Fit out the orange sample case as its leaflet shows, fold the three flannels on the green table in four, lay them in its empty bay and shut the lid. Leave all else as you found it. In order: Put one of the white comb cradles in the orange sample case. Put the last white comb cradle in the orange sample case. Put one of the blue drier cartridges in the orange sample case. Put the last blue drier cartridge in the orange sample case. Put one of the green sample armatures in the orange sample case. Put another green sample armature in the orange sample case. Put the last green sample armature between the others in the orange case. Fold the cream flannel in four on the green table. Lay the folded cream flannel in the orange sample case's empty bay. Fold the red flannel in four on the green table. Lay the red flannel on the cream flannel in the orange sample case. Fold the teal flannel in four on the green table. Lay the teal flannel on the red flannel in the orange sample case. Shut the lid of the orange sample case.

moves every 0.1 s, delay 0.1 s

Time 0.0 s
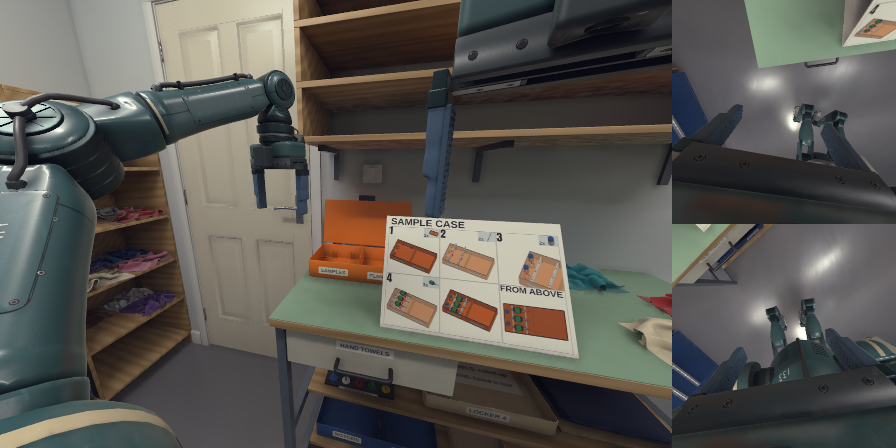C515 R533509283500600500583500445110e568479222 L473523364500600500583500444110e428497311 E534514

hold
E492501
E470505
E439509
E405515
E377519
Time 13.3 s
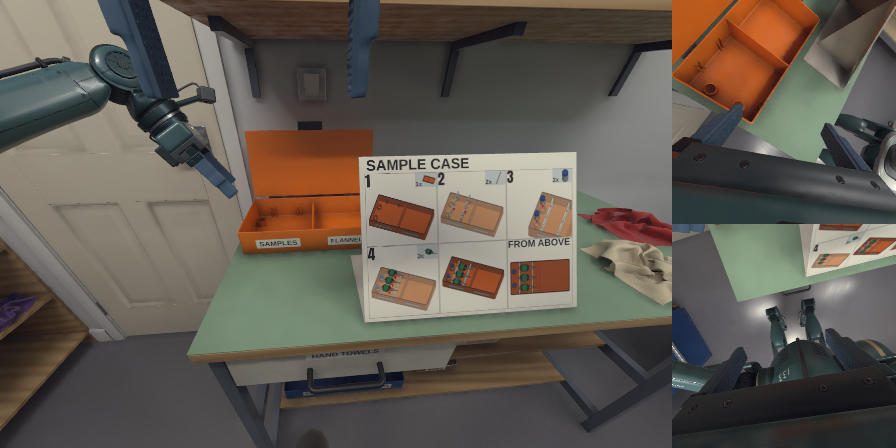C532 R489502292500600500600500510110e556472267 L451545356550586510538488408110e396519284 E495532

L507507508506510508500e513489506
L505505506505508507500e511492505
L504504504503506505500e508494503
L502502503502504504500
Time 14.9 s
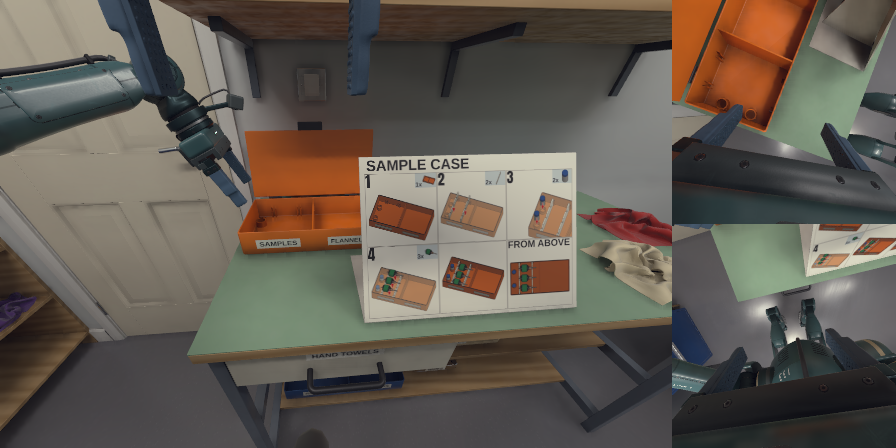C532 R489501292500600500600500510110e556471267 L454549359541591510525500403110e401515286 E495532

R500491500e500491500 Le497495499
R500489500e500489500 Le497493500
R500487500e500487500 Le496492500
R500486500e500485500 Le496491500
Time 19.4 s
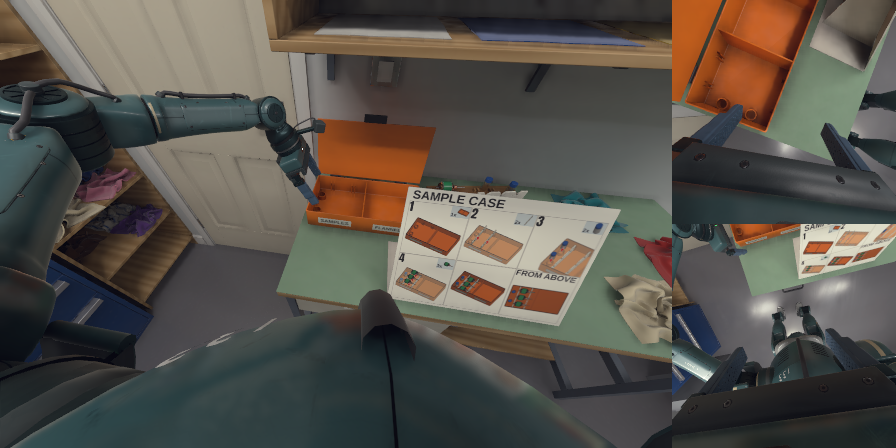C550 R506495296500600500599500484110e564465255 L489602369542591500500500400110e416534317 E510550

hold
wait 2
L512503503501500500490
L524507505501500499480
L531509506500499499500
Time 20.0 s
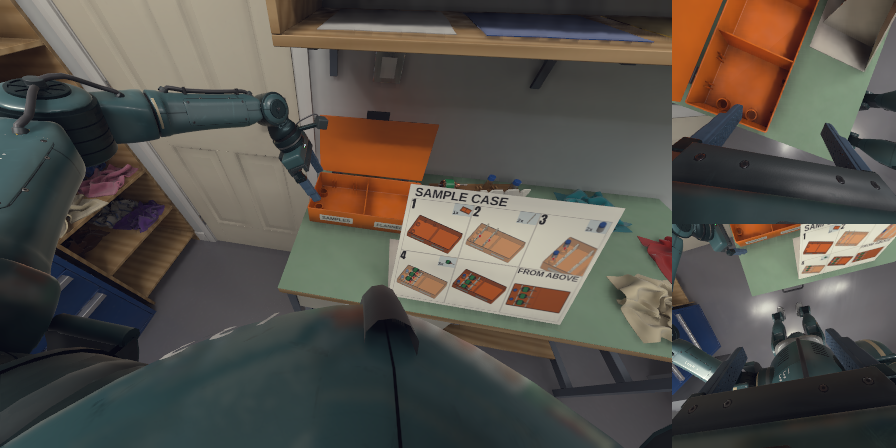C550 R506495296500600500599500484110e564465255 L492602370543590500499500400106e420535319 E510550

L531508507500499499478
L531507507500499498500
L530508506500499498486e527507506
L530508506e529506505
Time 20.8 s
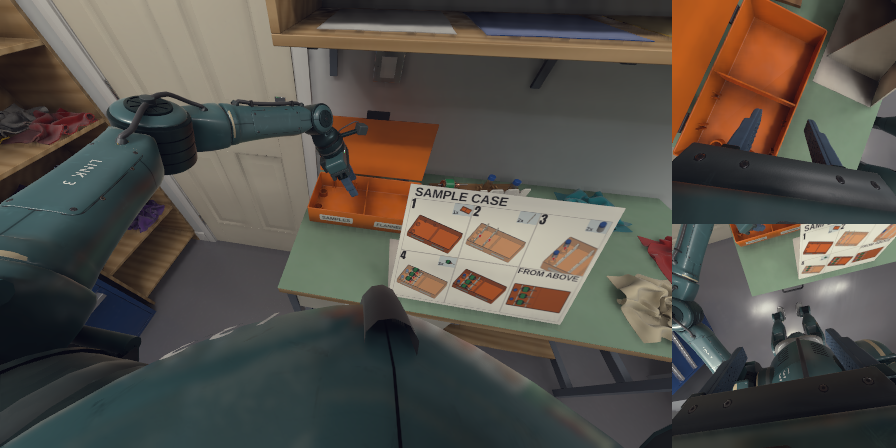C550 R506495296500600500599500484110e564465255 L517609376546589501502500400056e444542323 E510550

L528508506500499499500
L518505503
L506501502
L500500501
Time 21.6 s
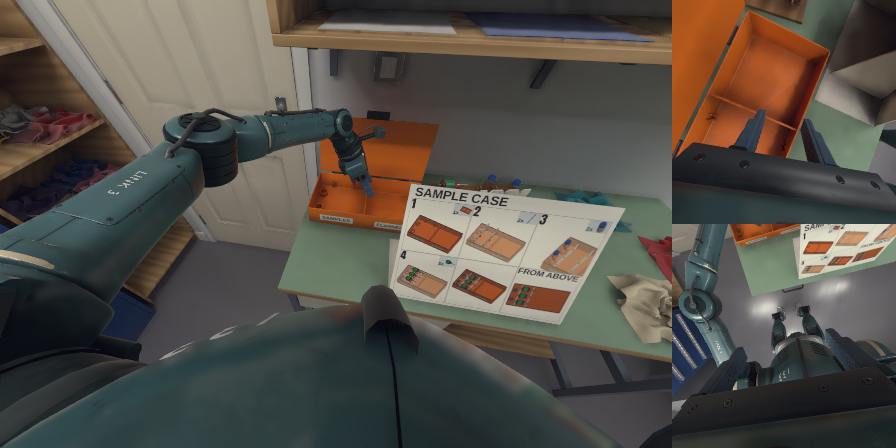C550 R506495296500600500599500484110e564465255 L527611378547588501503500400050e453545322 E510550

L497499500
L497500500 B501498499
L495500500 B501497499
L495500499500499500500 B502497498
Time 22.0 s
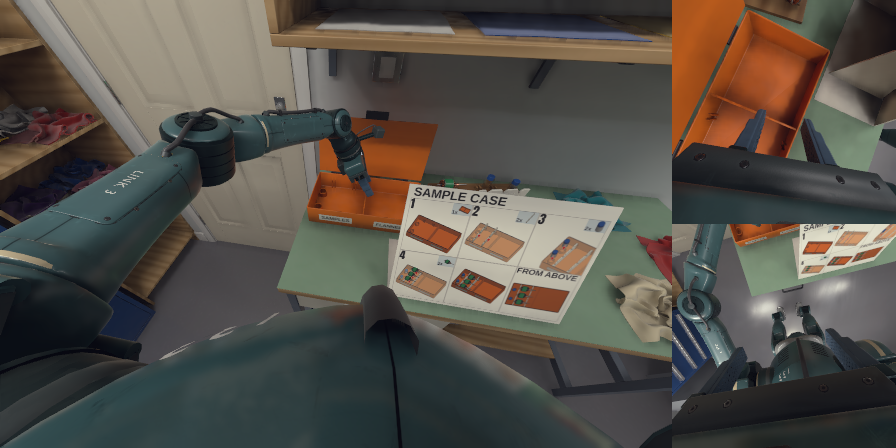C550 R506495296500600500599500484110e564465255 L526611378547588502503500400050e452545322 E510550

L494500499 B502497497
L493500499 B502496497
L491500500 B502495497
L492499499500499500500 B502495497
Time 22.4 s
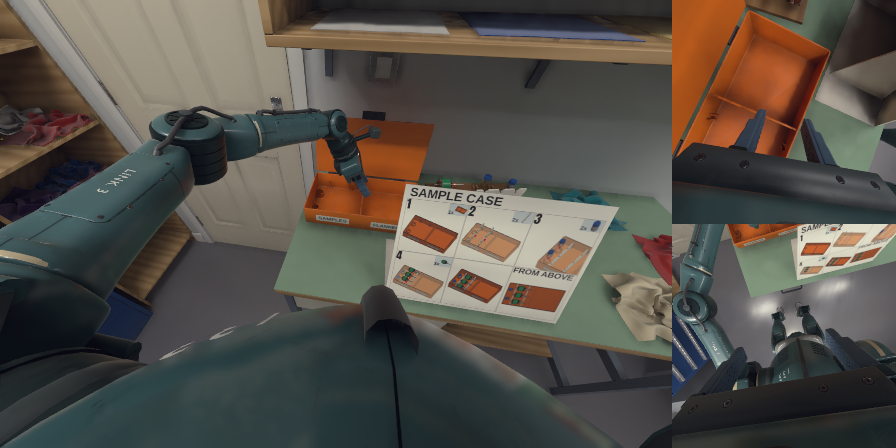C550 R506495296500600500599500484110e565465255 L523611378547588502504500400050e448545323 E510550

L490500499 B503495496
L489500499 B503494496
L488500499e487495499 B504494495
L488500498500499500500e486492499 B504493495
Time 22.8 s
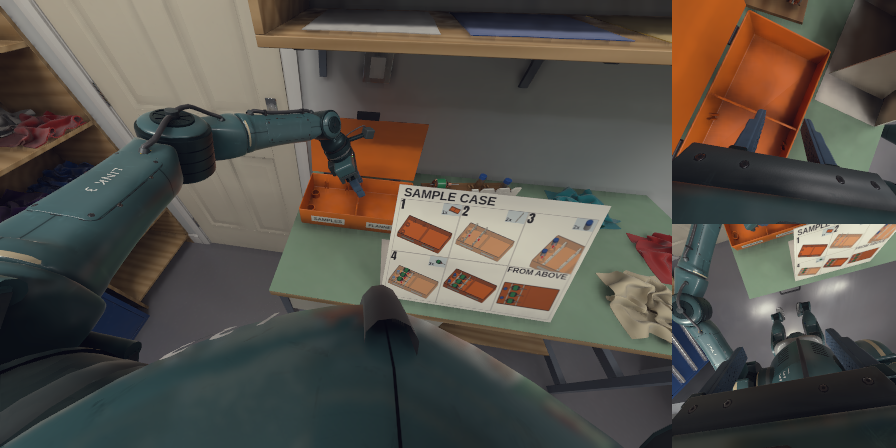C550 R506495296500600500599500484110e564465255 L519611377547588502505500400050e444544323 E510550

L487500498e486494499 B504493495
L486500498500499500500e485498499 B504492495
L485500498500499500500e482498497 B504491494
L485500497500499500500 B504491493
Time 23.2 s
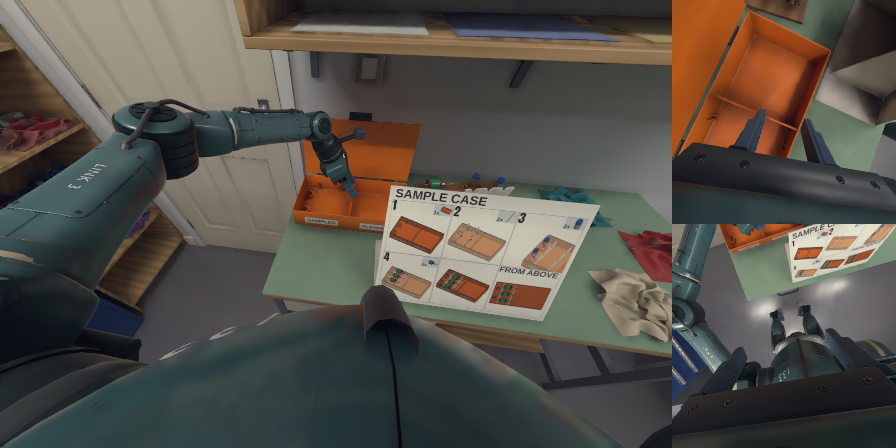C550 R506495296500600500599500484110e564465255 L513611376547588503506500400050e438542323 E510550

L483500497500498500500 B505491493
L482499498 B505490493
L481500498500499500500 B506490493
L482500497500499500500 B506489493
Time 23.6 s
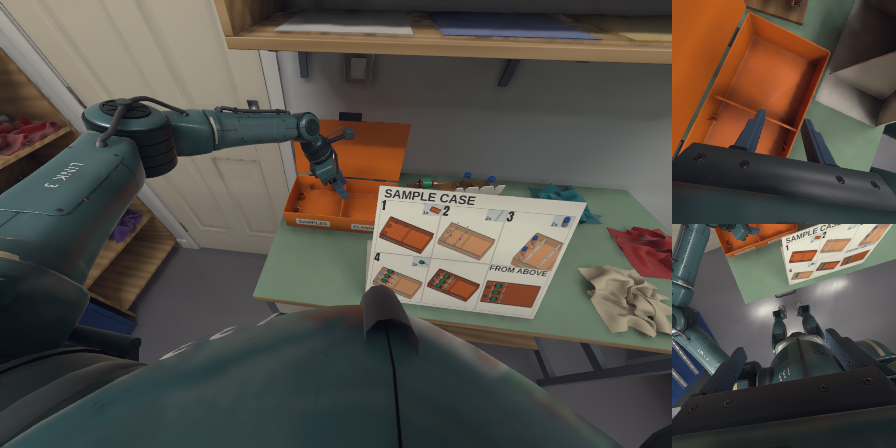C550 R506495296500600500599500484110e565465255 L506611375547588504508501400050e430541322 E510550

L481500496500498500500 B506489492
L479500496 B506488492
L479500496500499500500e481495494 B506488492
L478500496500499500500e482494494 B506488492
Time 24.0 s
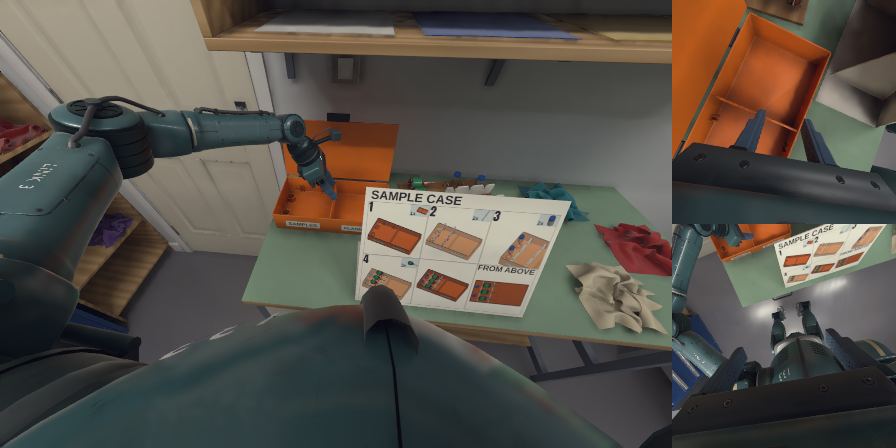C550 R506495296500600500599500484110e564465255 L498611374547588505510501401050e423540320 E510550

L477500496500498500500 B506488491
L477500495 B507487491
L476501494500498501500 B507486490
L477500495 B507486490
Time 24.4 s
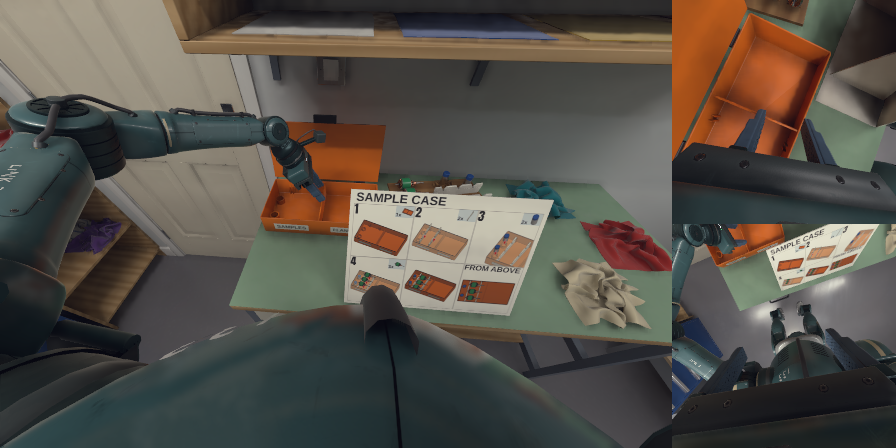C550 R506495296500600500599500484110e564465255 L489611372547588507513501401050e415539317 E510550

L477500495500498500500 B507487490
L475500494500498500500 B507486491
L473501493499498500500 B507486490
L474500493499498500500e481496489 B508485490
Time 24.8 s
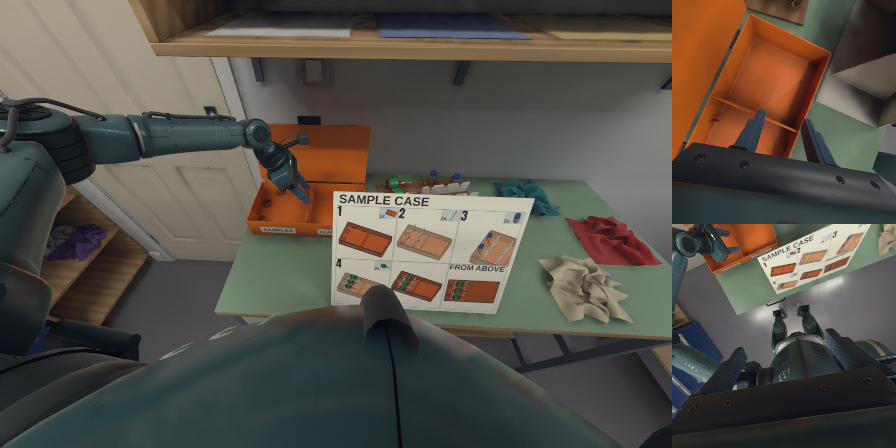C550 R506495296500600500599500484110e565465255 L478611369546588508516501401050e406538312 E510550

L475500493500498500500 B508485489
L473500494500498500500 B508484489
L473500493500498500500 B508485489
L473500492500498500500 B508485489
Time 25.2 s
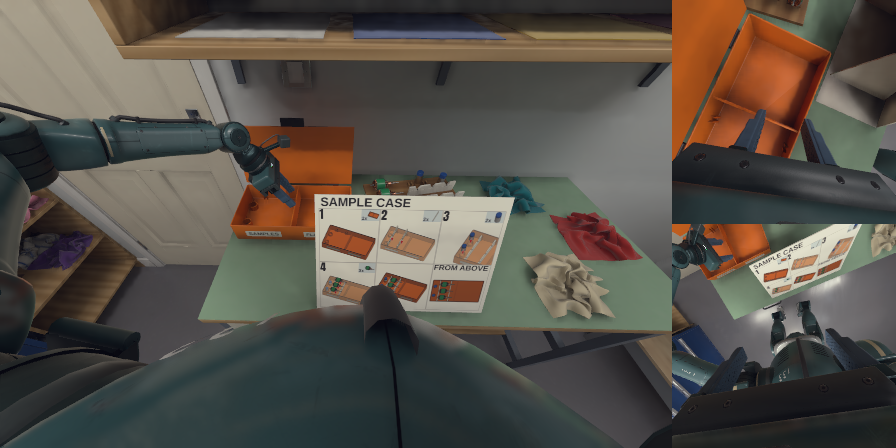C550 R506495296500600500599500484110e564465255 L468611366546588509518501402050e398537307 E510550

L473500492500498500500 B508485489
L472500491500498500500 B508484489
L472500491500498500500e483498484 B508484489
L472500491500498501500e484498483 B508483489
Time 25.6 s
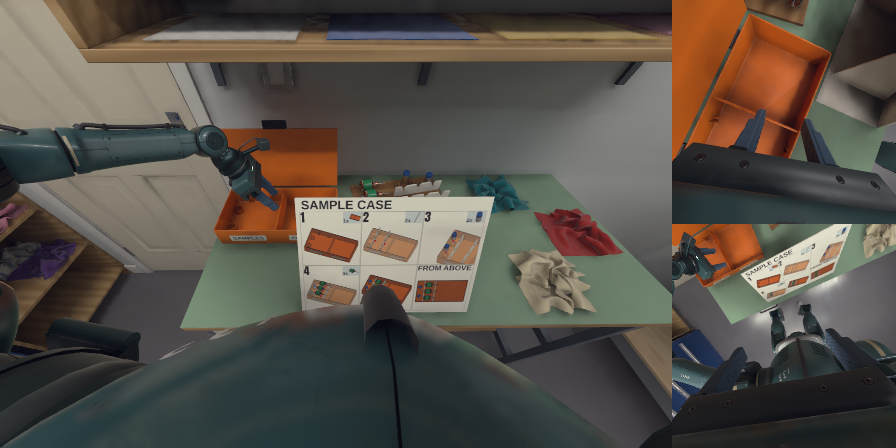C550 R506495296500600500599500484110e565465255 L456611362546588511522501402050e390537299 E510550

L472500491500498501500e484499483 B509484489
L472501490499498500500e484500481 B509483488
L473500491499498500500e486500482 B508484488
L472500490500498500500e486501481 B508483488
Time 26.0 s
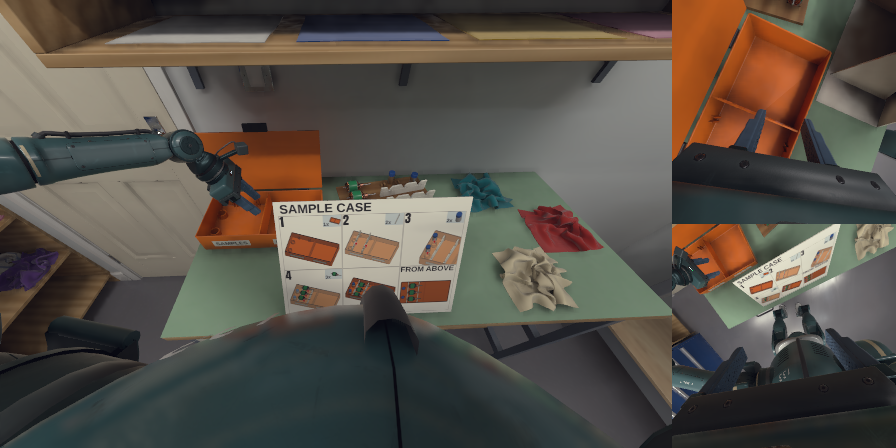C550 R506495296500600500599500484110e565465255 L444612359546588512525500403050e384537291 E510550

L472499489500498500500e486500479 B509484489
L472500489500498500500e487501480 B509484489
L472500490500498500500e488500480 B509484489
L473500489500497500500 B508483488
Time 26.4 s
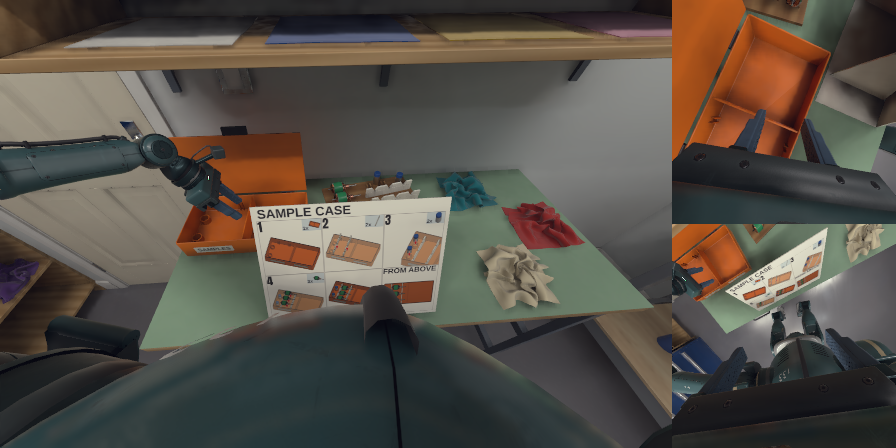C550 R506495296500600500599500484110e564465255 L434611355545588513527501404050e378537284 E510550

L472500488 B508483488
L473501488499498500500 B508484488
L472500488499498500500 B509484489
L472500488500498500500 B509484489
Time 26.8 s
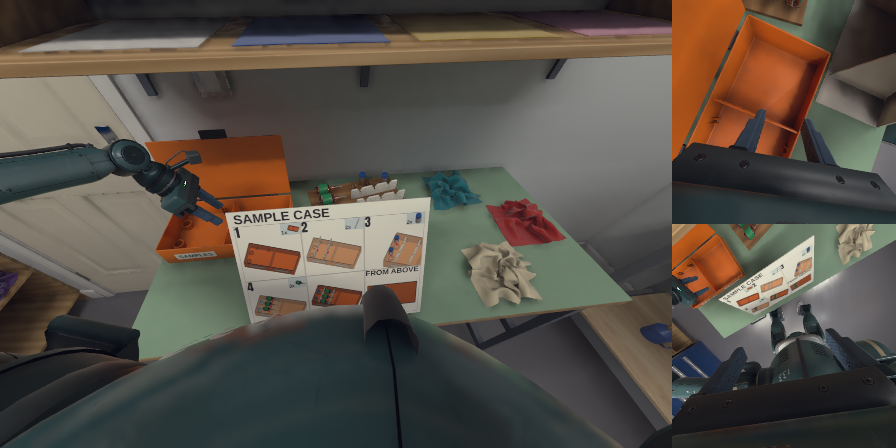C550 R506495296500600500599500484110e564465255 L422612350545588515531501405050e374538276 E510550

L473500488500498500500 B508483489
L474500488500498500500 B508483488
L475500487500498500500 B508484489
L475500487500497500500 B508485489
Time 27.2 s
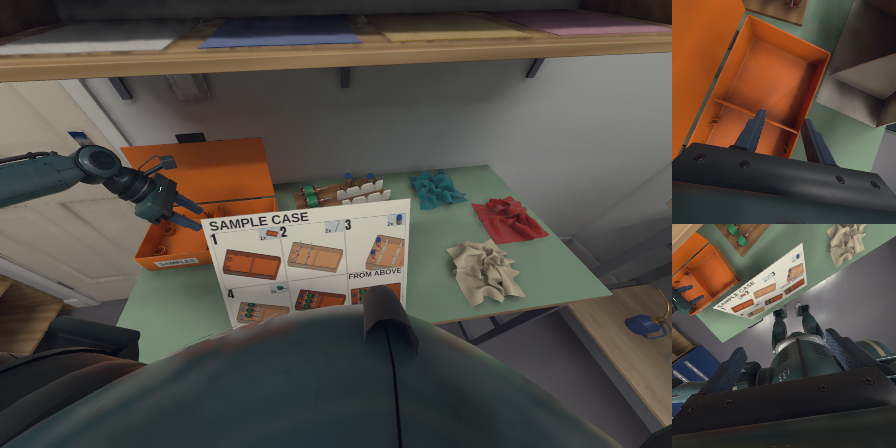C550 R506495296500600500599500484110e565465255 L410611345544588516534501406050e371539266 E510550

L475500488 B508485489
L475500488500498500500 B508485489
L475500487499498500500 B508484489
L476500487499498501500 B508485490
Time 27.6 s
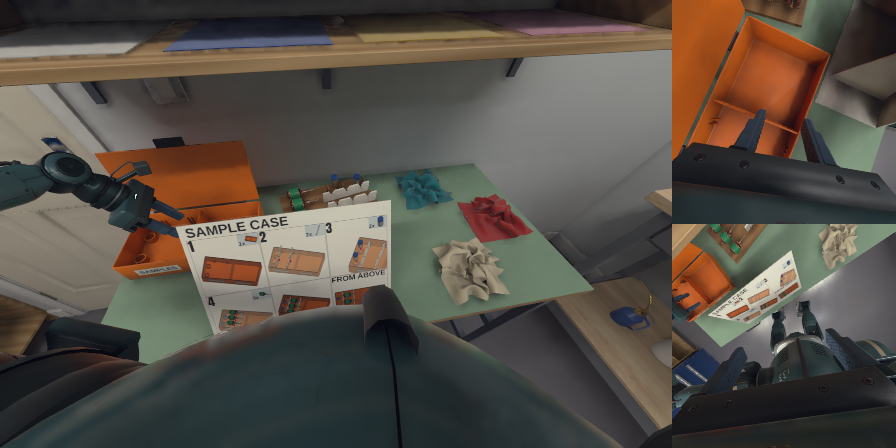C550 R506495296500600500599500484110e564465255 L401611340544588518536501407050e369539260 E510550

L476500487500498501500 B508485490
L477500488500498500500 B508486490
L477501488500498500500e500504486 B507486490
L479500488500498500500 B507486490
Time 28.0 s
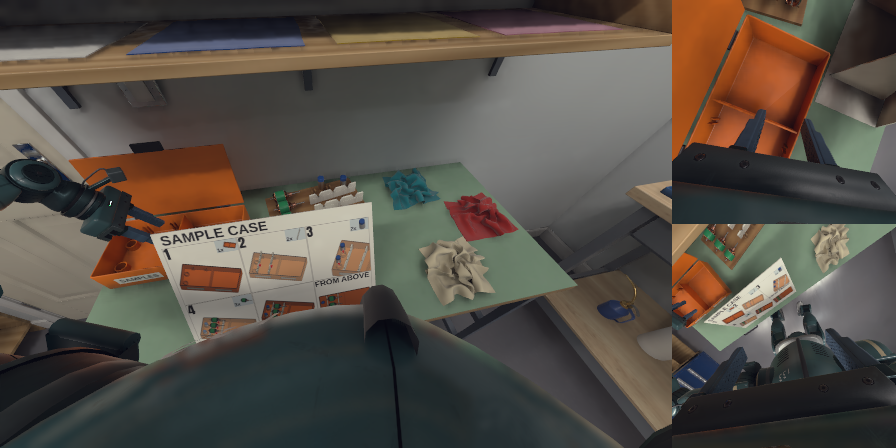C550 R506495296500600500599500484110e564465255 L391611335543588519539500408050e368539254 E510550

L479500488500498500500 B507486490
L479500488500498500500 B507486490
L480500488 B507487491
L480500488500498500500 B506488492
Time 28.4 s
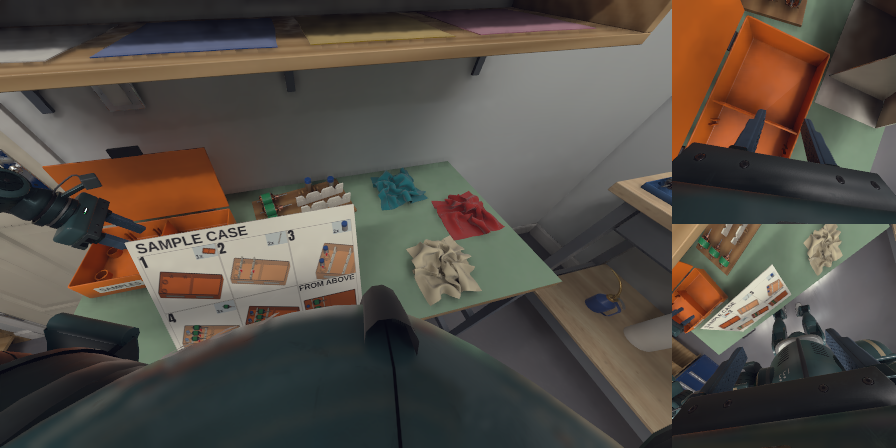C550 R506495296500600500599500484110e565465255 L381611329542588520542501409050e368540248 E510550

L481500488 B506488492
L482500489500498500500 B506488492
L483500489 B506488492
L483500490500499500500 B506489492
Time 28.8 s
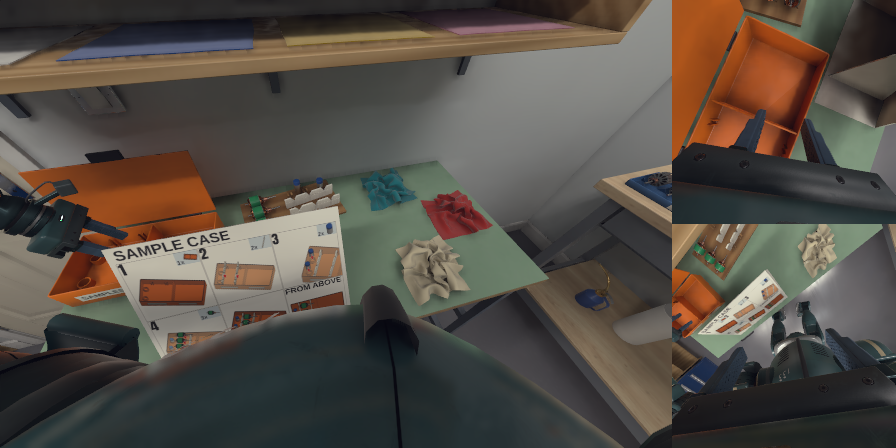C550 R506495296500600500599500484110e564465255 L374611325542588521544501410050e368540244 E510550

L483500490500499500500 B506490492
L484500489500498500500 B506490492
L485500490 B505490493
L487500491499499500500 B505490494
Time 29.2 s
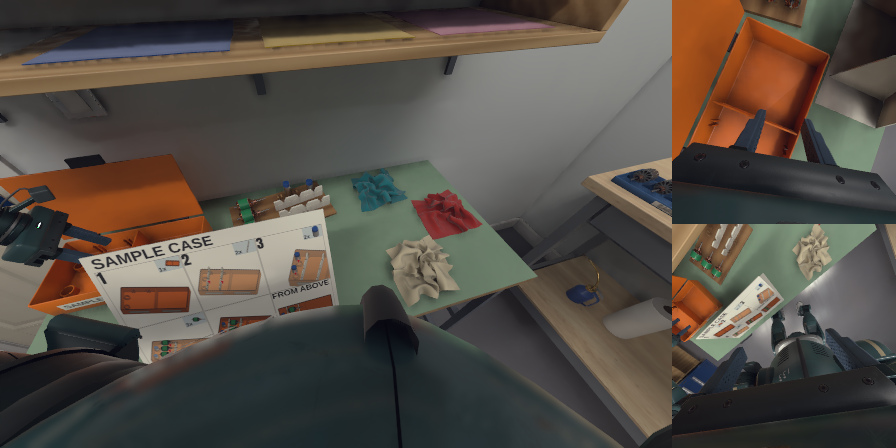C550 R506495296500600500599500484110e564465255 L367611321541588522546501411050e368540241 E510550

L487500491 B504491494
L487500491500499500500 B504492494
L488500492500498500500e501504494 B504492494
L489500492 B504492495
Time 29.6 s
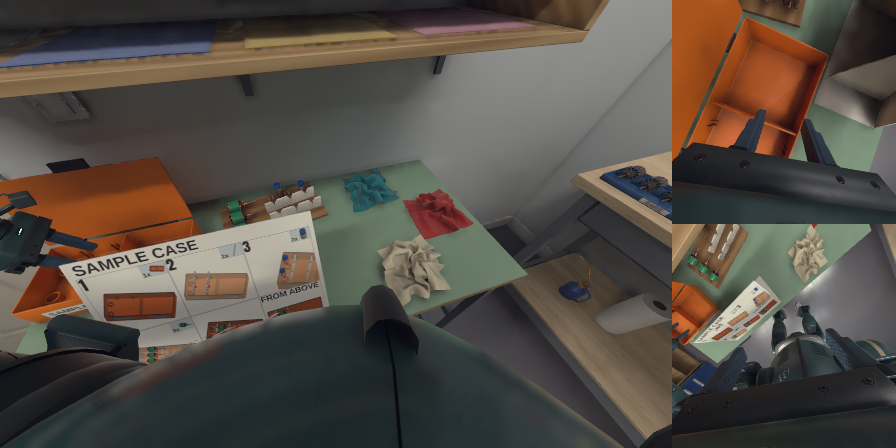C550 R506495296500600500599500484110e564465255 L362611317541588522547500412050e368540239 E510550

L490500494500499500500 B504493495
L490500493 B504493495
L490500493500499500500 B503494495
L491500494 B503494496
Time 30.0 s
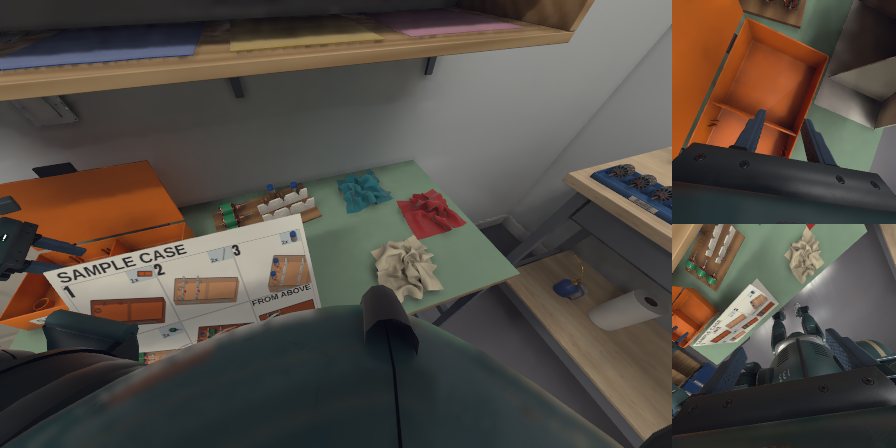C550 R506495296500600500599500484110e565465255 L357612314541588523548500413050e369542238 E510550

L493500495 B503495497
L494500496 B503495497
L494500496500499500500 B502496497
L495500496 B502497497
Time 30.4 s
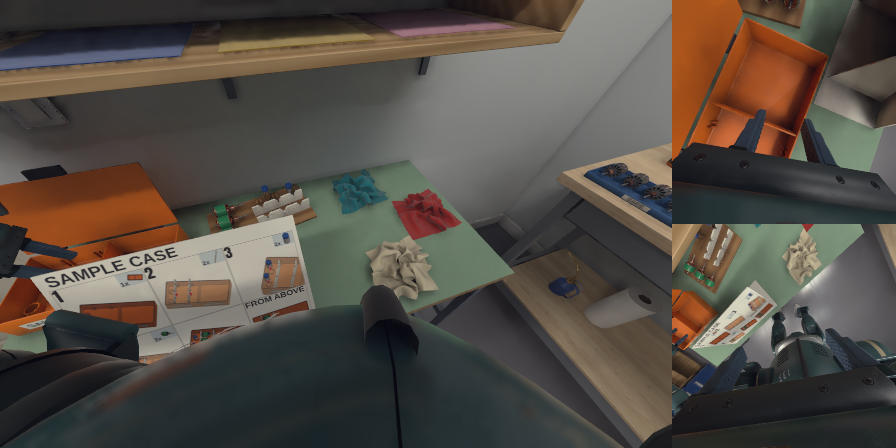C550 R506495296500600500599500484110e565465255 L354612312540588523549501413050e368542237 E510550

L496500496 B501497498
L496500498 B501497498
L497500498
B501499499
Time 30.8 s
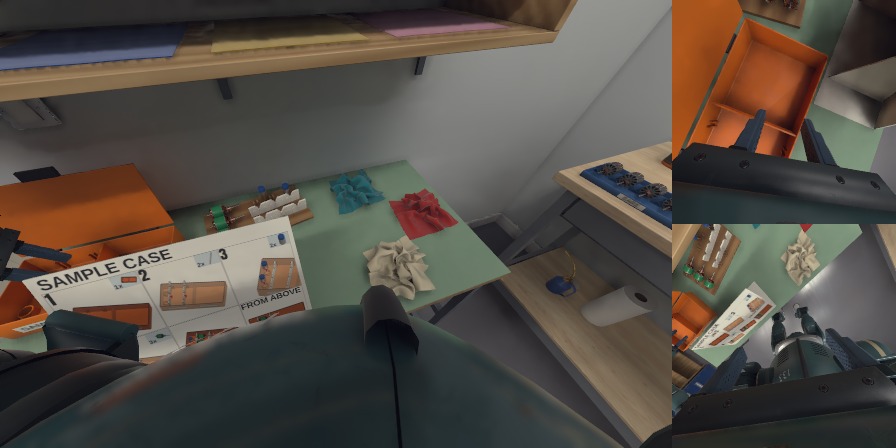C550 R506495296500600500599500484110e564465255 L352612310540588524550501413050e368542237 E510550

L498501499
hold
hold
hold
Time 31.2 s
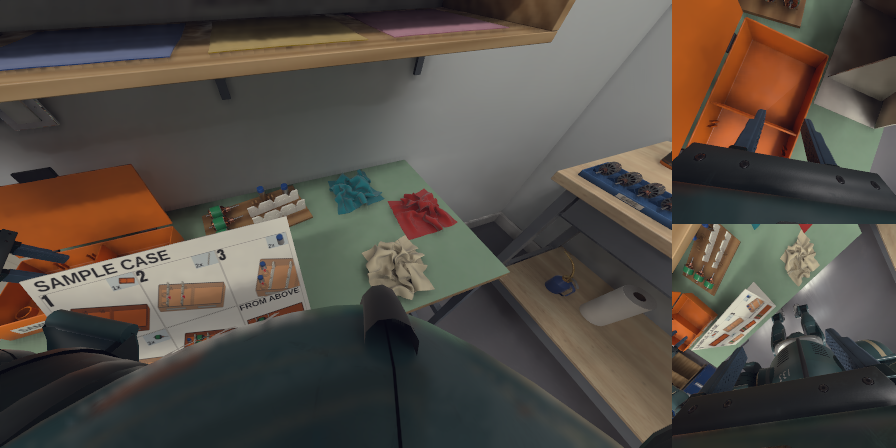C550 R506495296500600500599500484110e564465255 L351612310540588524550501413050e368542237 E510550

L500500500 E509500
E533500
E563500
E586500
E589500
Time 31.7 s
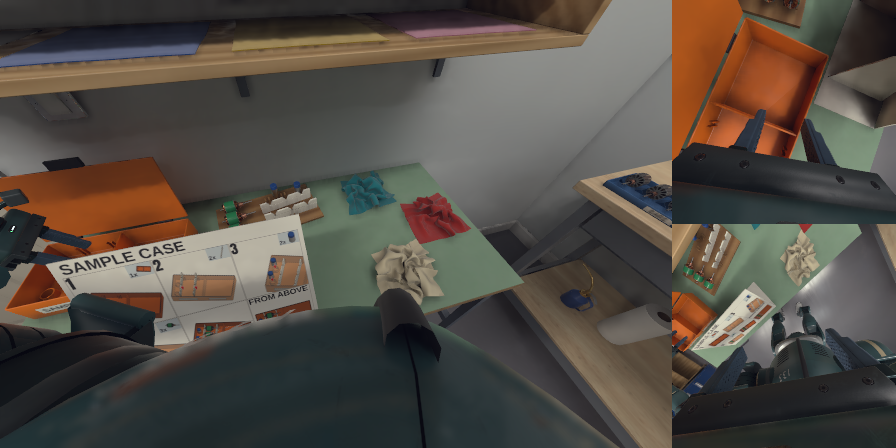C550 R516495294500600500595500470110e567465245 L365612331543588518537501407050e371542256 E518550

E569500
hold
hold
hold
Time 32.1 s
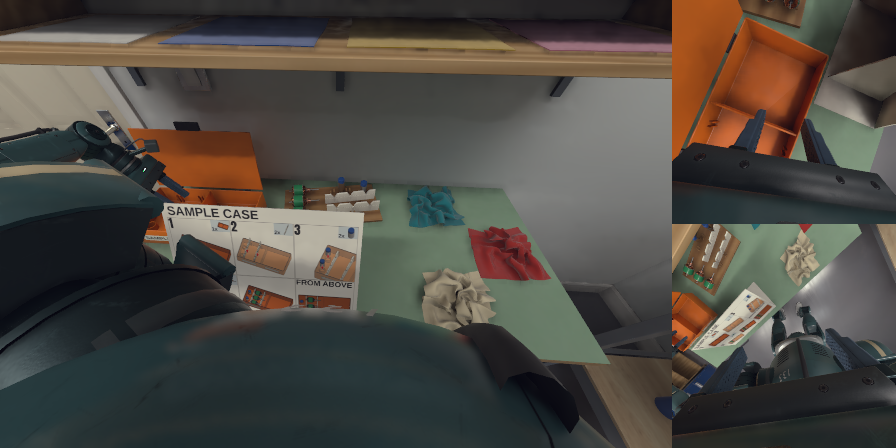C550 R532495288500600500584500445110e569465227 L397612364546588505510501401050e382542290 E534550

hold
hold
hold
L502500500
L514500501
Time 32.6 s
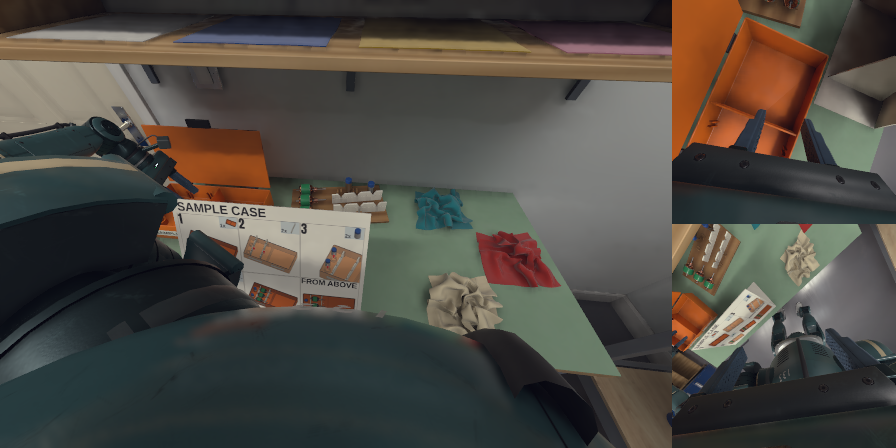C550 R534495287500600500583500443110e569465225 L400612366547588504508501400050e383542292 E535550

L526501502500500501497
L533501502
L535501502500500501500
L534501502500500501500
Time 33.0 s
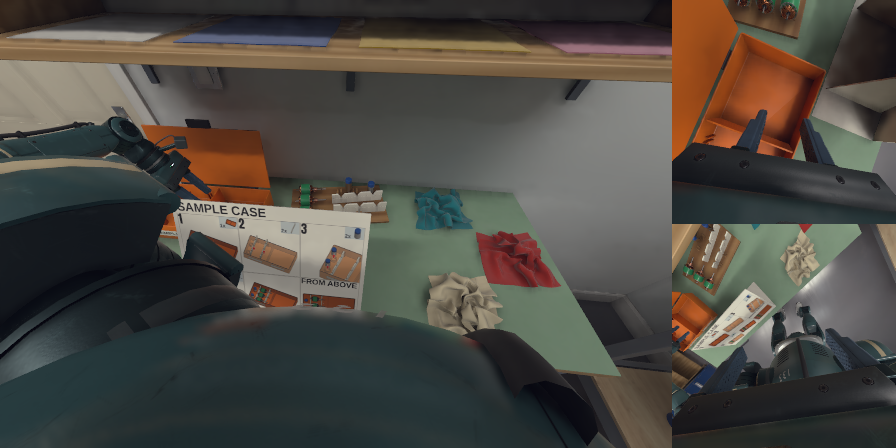C550 R534495287500600500582500443110e568465225 L412612367545589504508501400047e384541293 E535550

L534501502500500502500
L535501502
L535500502500500501496
L535500503
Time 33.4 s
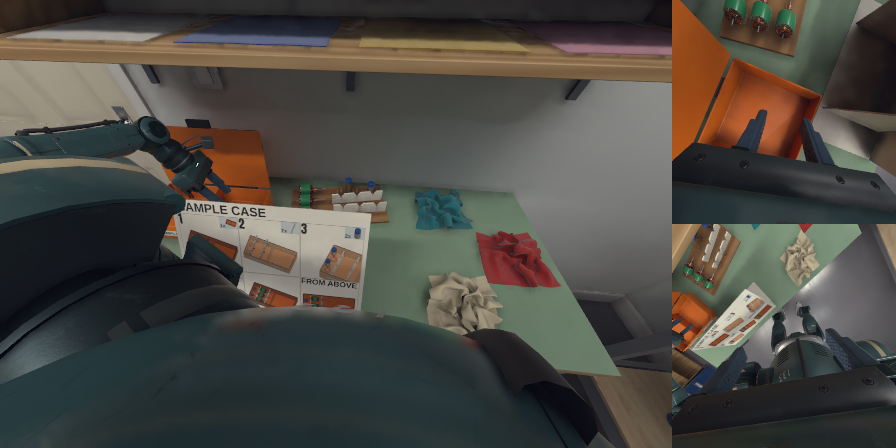C550 R534495287500600500582500443110e569465225 L425613367544590504508500400047e384540295 E535550

L534501503500500501495
L535501502
L535501502500500501500
L535501502500500501500
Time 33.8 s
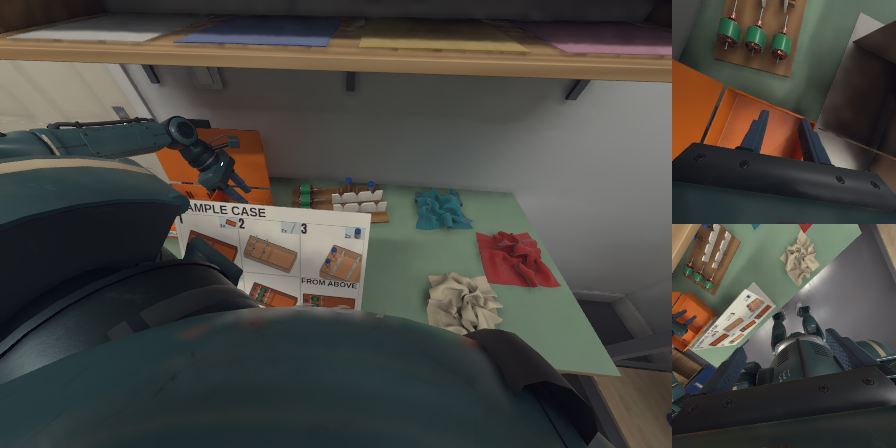C550 R534495287500600500583500443110e569465225 L439613368543590504508500400042e387539300 E535550

L534501502500500501500
L535501502500500501500
L534501503500500501497
L532502506500500501500
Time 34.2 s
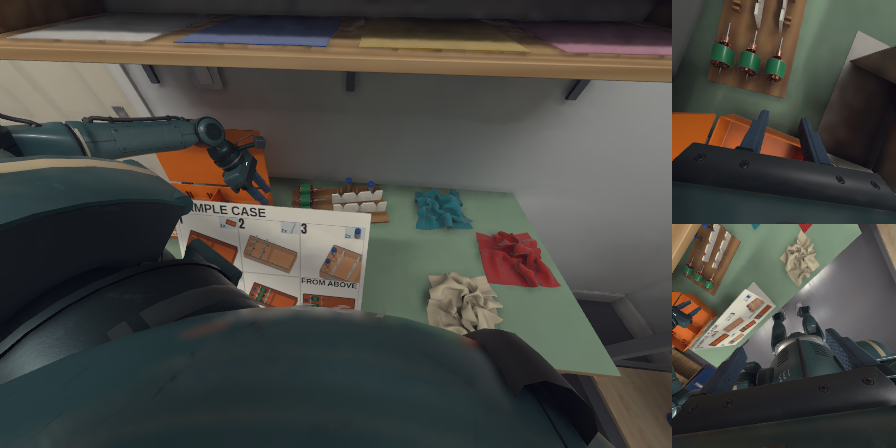C550 R534495287500600500583500443110e569465225 L454613369541591503508500400042e390539308 E535550

L530503509500500502500
L529504510
L529504510500500501500
L529504510500500501500
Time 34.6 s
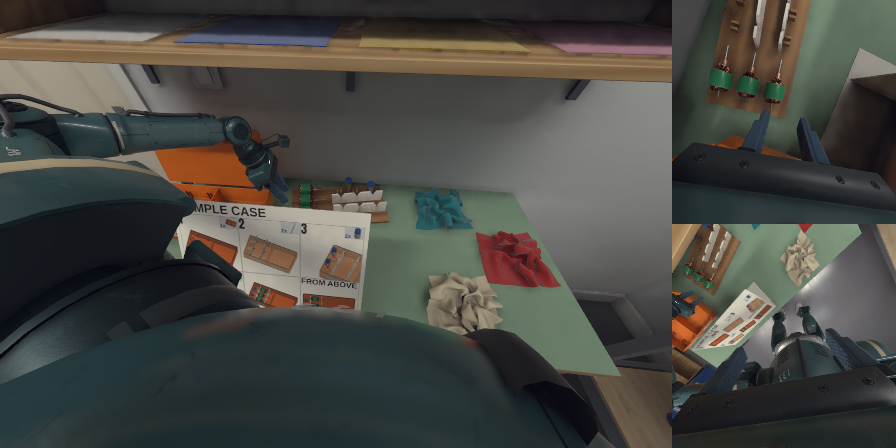C550 R534495287500600500583500443110e569465225 L467615373539592503508500400039e399539319 E535550

L529504510500500502497
L529504511e522498522
L530504511500500501500e524497521
L529503511500500501500
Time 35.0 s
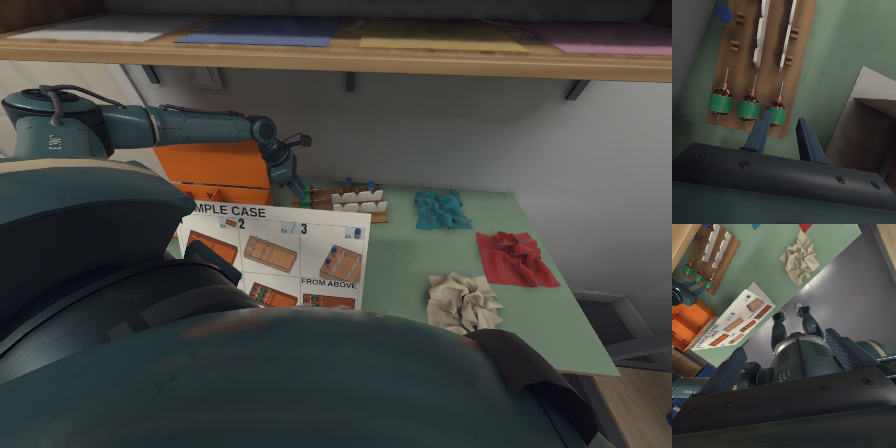C550 R534496287500600500583500443110e569465225 L480617377537593503508500400036e408539328 E535550

L528504509500500502497
L529504510
L527504509501500502500
L518502506
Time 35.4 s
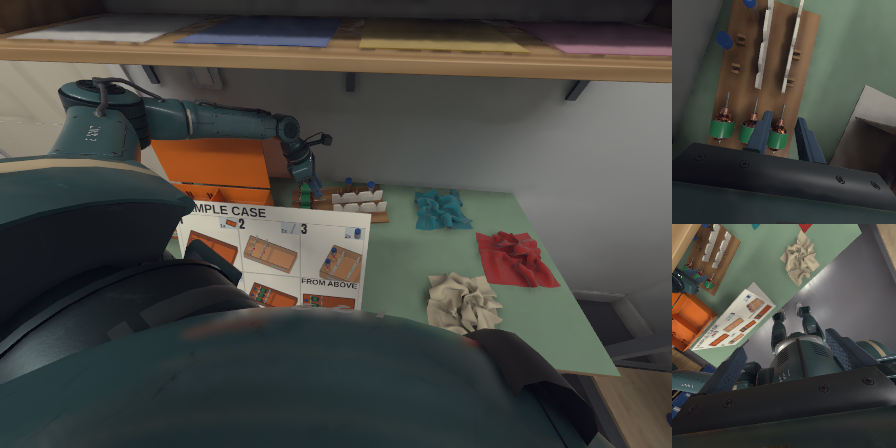C550 R534496287500600500582500443110e569465225 L491618381534594503508500400033e419539335 E535550

L507500502500500500500
hold
hold
hold
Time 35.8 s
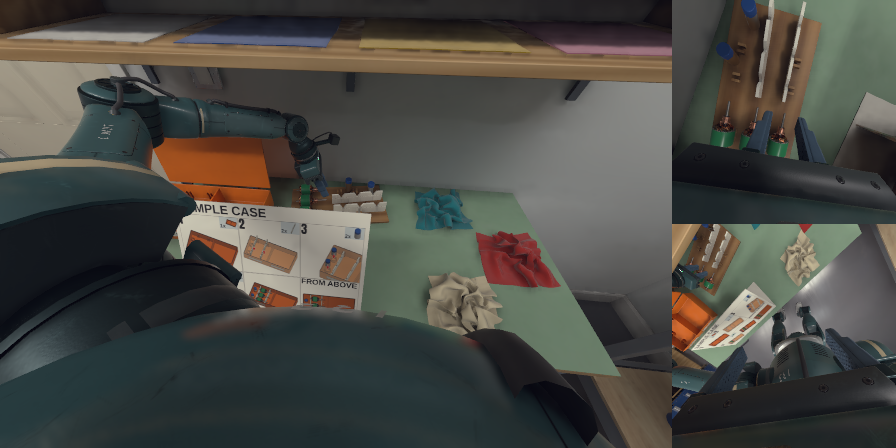C550 R534496287500600500582500443110e569465225 L493618382534594503508500400033e420539336 E535550

hold
L510505501
L521510502
L527513502
L527513502500500500497e526503511
